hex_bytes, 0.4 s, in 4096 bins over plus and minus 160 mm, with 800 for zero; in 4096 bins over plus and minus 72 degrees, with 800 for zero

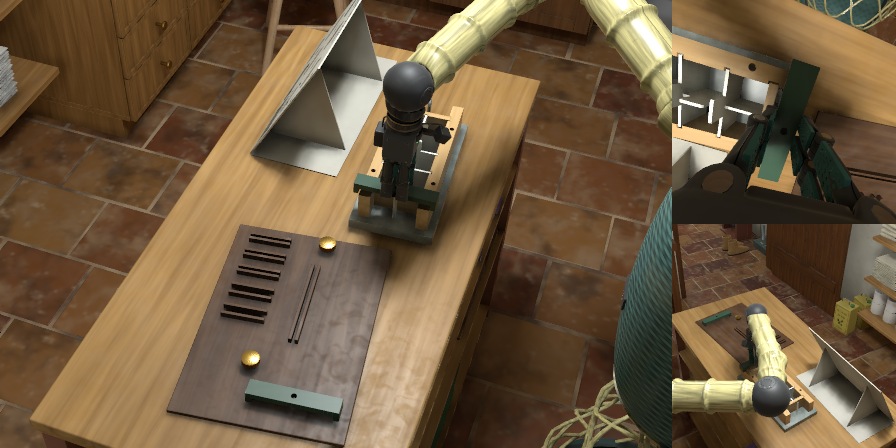R 140 1302 1375, -2 100 1, -29 0 -96, 29. Camera 1415, 1 72 70, 100 -2 0

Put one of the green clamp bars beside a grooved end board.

8077FE883800800800D6D
